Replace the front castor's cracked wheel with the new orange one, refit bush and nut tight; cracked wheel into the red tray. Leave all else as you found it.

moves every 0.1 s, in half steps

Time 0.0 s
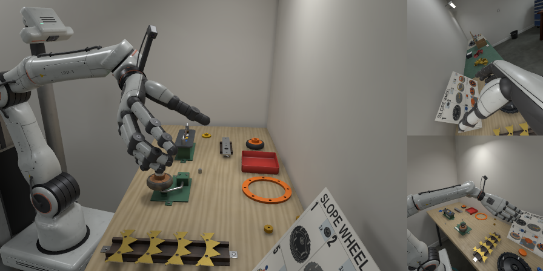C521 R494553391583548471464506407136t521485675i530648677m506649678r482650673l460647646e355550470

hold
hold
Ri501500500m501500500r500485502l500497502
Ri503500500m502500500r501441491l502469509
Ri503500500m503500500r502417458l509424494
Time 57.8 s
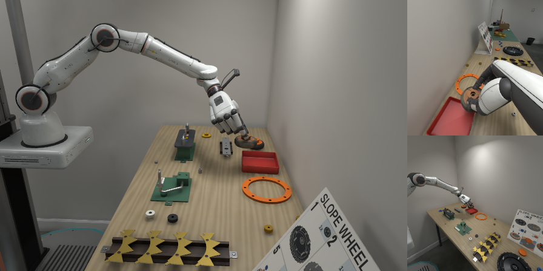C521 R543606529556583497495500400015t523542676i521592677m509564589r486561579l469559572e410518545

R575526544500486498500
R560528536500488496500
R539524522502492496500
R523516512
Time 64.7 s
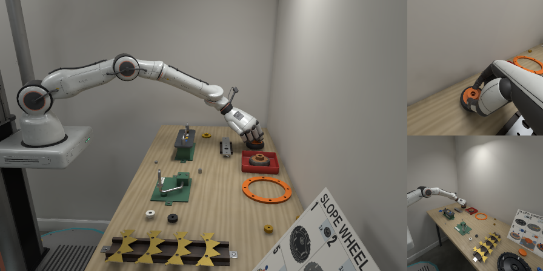C521 R562635591542585533562500421014t523541675i523592676m509562601r486557590l470556581e420546560

Rt501521494i502479494r500500496
Rt501521494i502478494m500500496r500501496l500501497
Rm500500496r500501496l500501497
R496502498m500500496r500501496l500501497
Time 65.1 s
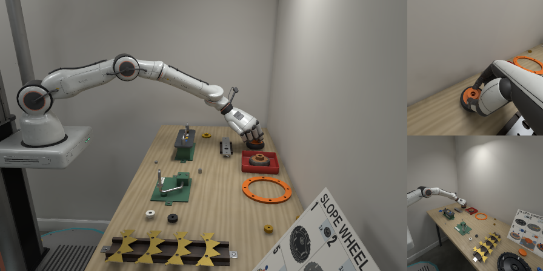C521 R562635591542585533562500421014t523541675i522592677m509562595r486558584l470558576e420546560

R496500498t501522494m500500496r499501496l500501497
R498492498
R498484498m500501497r499502498l500501498
R498474498t502519495i503481494m500502498r500502498
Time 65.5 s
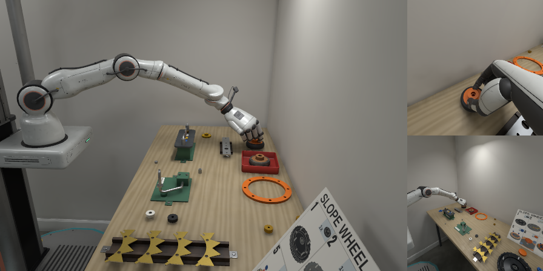C521 R562634591542585533562500421014t521542675i522592677m509562590r486559581l469559573e420545560

R498472498t502511498i502488497m500502498l500501498
R498480498t502506499i501493498r500502498
Rt502510498i501490498
Rt502513497i502488497r499501500l501500500
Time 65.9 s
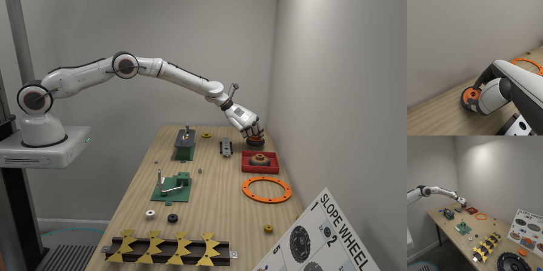C521 R562630591542585533562500421016t522540676i522592677m509564589r486561579l469560571e419544560

Rt502516496i502485496
R498494496t502520494i503481494
R493486493t502522493i503478493
R489472487t503522493
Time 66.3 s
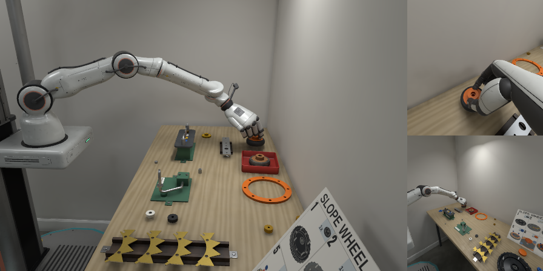C521 R562630591542585533562500421015t522542676i522592677m509564589r485561579l469560572e419542560

R479454476500504500500t503524493i503475492
R468444463500508500500i504475492
R456440448500510500500
R447440435500510502500
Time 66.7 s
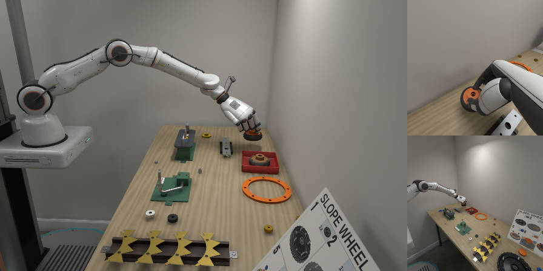C521 R556619584544584531558500419015t522542676i522592677m509564588r485561579l469560572e414529557

R438446424500512502500
R433456419500514502500
R431466417498514502500
R429470415498516502500
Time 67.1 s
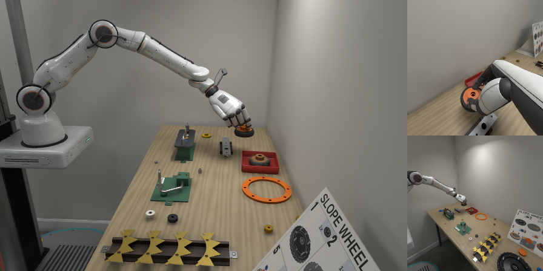C521 R543609567546584527550500414015t522542676i522592677m509564588r485561579l469560572e403512550

R429474415500516502500
R429478415500516502500
R429480415498516502500
R429482415498518502500
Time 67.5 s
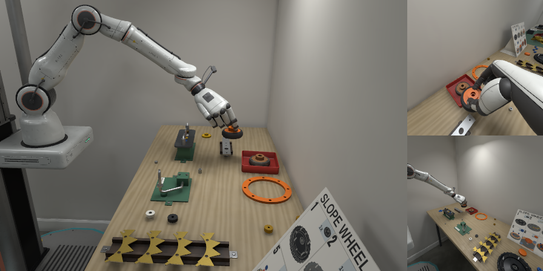C521 R528604549549584522540500408015t522542676i522592677m509564588r485561579l469560572e392500543

R429484413500518502500
R429486413500518502500
R428488413498520502500t504525493
R429490415498520502500
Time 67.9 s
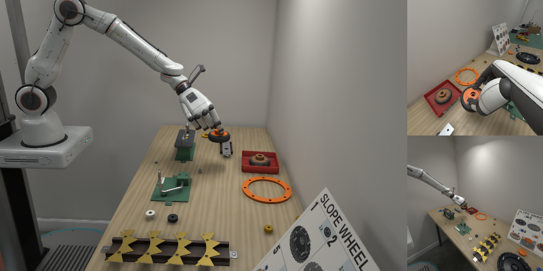C521 R513601530551584515527500404015t522542676i522592677m509564588r485561579l469560572e381493538

R429492415500522502500
R429490413500522502500
R429492415498522502500
R429494413498524500500
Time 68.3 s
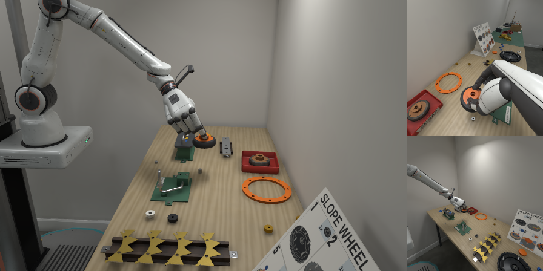C521 R500600514553585508515501401014t522542676i522592677m509564588r485561579l469560572e371488534

R427496413500524500500
R427496415500524502500
R429496415498526502500
R431498415498526502500
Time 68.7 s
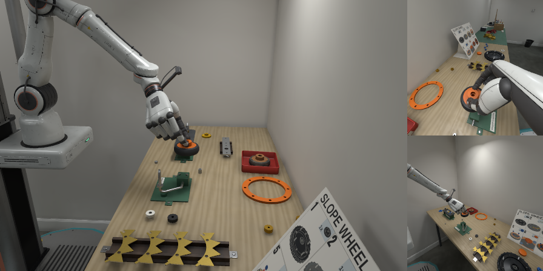C521 R483599494553585498495501400014t522542676i522592677m509564588r485561579l469560572e363485531

R428500413498526502500
R429500415498526500500
R431502417498528500500
R431506419500528502500
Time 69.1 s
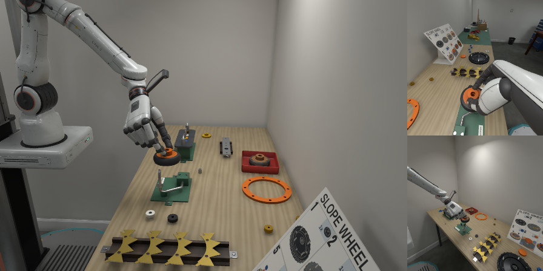C521 R468599475552585488477501403014t522542676i522592677m509564588r485561579l469560572e357484529

R438508424500526502500
R447510437498522500500
R463510456498518500500
R477508472498512502500
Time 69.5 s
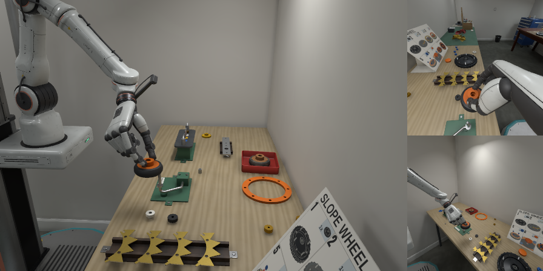C521 R457601461550585481462501407014t522542676i522592677m509564588r485561579l469560572e356484527

R489504487
hold
hold
hold
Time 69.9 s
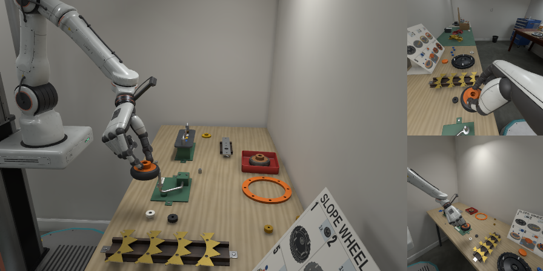C521 R455602459548585479460500408014t522542676i522592677m509564588r485561579l469560572e357484527

hold
hold
R500498500
hold
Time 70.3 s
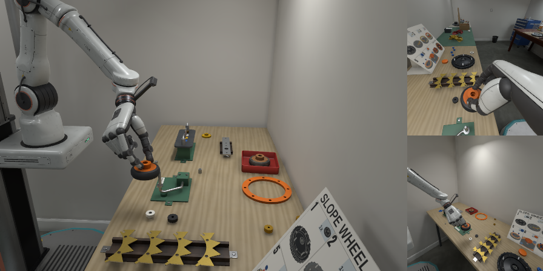C521 R456602459548585479460500408014t522542676i522592677m509564588r485561579l469560572e357484526

hold
hold
R503498512
R509498529
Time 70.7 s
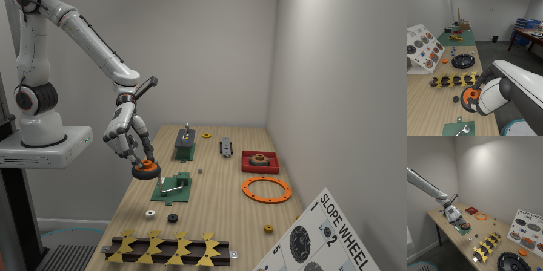C521 R456602461548585479460500408014t522542676i522592677m509564588r485561579l469560572e357484527

R519500550
R525500566
R527504568t504525492i503476492
R522506556
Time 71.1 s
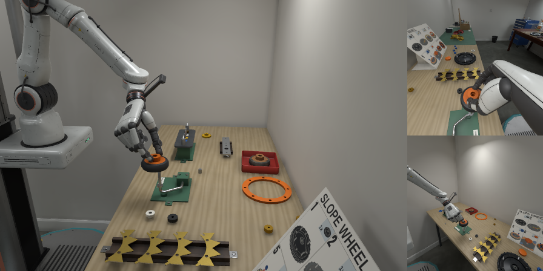C521 R461603474548585478459499409015t523542676i521592677m509564588r485561579l469560572e360485529

R514512537
R506516515
R500518504
R498516500
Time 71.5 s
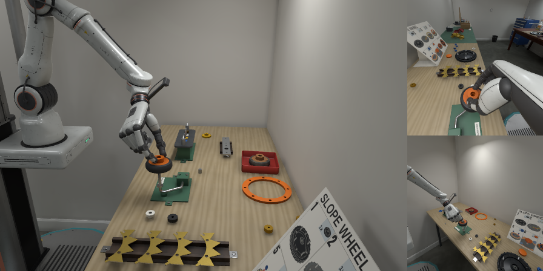C521 R463606478548585478460500409015t523542676i521592677m509564588r485561579l469560572e364486529

R498510500
R498506498
R498502498
hold
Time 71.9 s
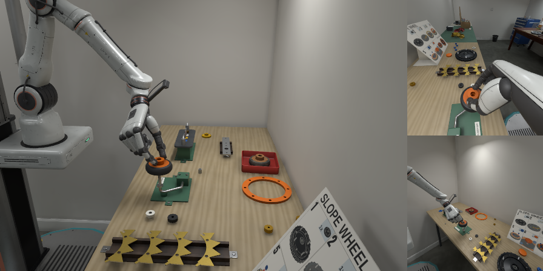C521 R463608478548585479460500408015t523542676i521592677m509564588r485561579l469560572e365486529

hold
R498504500
R498508500
R500510500
